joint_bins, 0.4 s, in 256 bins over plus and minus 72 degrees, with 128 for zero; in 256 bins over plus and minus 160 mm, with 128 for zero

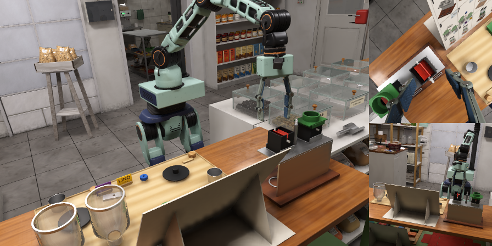R joints -22 43 -27 69 16 65 22, 661 49 280, 11 -6 -99, -43 -90 1, 73. Torso joints 438. Base. Camera 1256 -618 647, -80 45 -41, 52 85 -8

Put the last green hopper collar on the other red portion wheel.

143 129 123 136 134 125 136 134 128 128 128 128
